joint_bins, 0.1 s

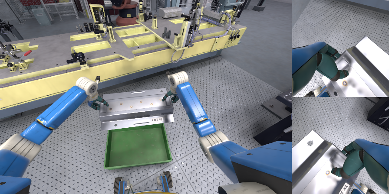R joints 29 16 -8 88 15 -106 104, 605 -196 679, 11 54 -83, 10 -84 -54, 22, tips 15 19 123, 20 61 124, 3 52 122. L joints 36 39 -34 89 43 -94 126, 604 209 678, 12 -53 -84, -7 -85 52, 22, tips 14 -22 123, 21 -61 124, 4 -55 125. Torso joints 473. Base. Head -6 48. Camera 135 -8 1264, 66 -7 -75, -10 -99 0

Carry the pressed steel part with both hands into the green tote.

128 128 128 128 128 129 128 20 128 128 128 128 128 128 128 128 128 128 128 128 128 128 128 128 18 128 128 128 128 128 128 128 128 128 121 128 128 128 128 128
